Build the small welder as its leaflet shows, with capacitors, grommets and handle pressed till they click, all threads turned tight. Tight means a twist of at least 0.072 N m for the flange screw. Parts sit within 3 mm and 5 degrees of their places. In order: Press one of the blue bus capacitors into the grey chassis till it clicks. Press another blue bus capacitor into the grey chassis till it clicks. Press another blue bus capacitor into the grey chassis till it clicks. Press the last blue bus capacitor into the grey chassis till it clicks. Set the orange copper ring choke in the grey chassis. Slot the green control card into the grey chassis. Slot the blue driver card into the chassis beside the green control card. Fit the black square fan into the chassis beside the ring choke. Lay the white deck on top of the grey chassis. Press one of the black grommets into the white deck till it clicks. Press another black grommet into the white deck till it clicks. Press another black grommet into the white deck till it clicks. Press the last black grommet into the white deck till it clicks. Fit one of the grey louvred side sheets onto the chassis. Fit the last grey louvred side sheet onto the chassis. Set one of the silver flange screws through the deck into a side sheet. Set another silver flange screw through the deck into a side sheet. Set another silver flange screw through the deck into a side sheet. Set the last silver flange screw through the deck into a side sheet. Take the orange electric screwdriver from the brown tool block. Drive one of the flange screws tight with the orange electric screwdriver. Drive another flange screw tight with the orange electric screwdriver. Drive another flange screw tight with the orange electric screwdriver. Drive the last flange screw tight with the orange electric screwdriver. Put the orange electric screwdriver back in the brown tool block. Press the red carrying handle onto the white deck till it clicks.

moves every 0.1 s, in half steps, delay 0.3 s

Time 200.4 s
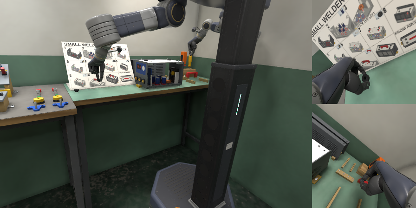C519 R567516601500600500446500584000t512539623i518549625m507544568r490541560l479540555e654482554 L420550504499600501567501425010t515471624i515435625m507456564r490459557l479460552e452493406

Rt502503499 L584448538501516498500e474484533
Ri500502500 L584448538501514498500e470482542
L582450537500514500500e467480549
L582448537500514500500e465478559
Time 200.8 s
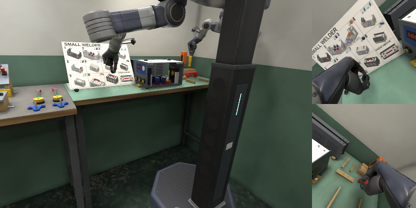C519 R567516601500600500446500584000t512538623i519547624m507544568r490541560l479540555e654482554 L439538512499600501558501418011t515471624i515435625m507455563r490457556l478458551e447489411

L585448536499514497500e465476570
L585448536498514499500e466474579
Rt502503499 L584448538500516500500e471470588
L582448537500516500500e477468594
